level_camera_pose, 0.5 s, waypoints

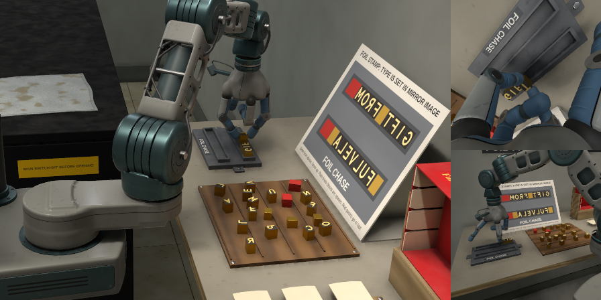R 75 709 1632, 0 100 0, 97 0 22, 15, tips 0 -18 157, 125 0 137, 0 16 158, 24 0 98. Base. Camera 758, 2 42 91, 100 -5 0
R519677658500600500597500522015t500500500i500500500m500500500r500500500 B500500500

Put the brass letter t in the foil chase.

R519679658500600500597500523001t500505498i502500498m500492496
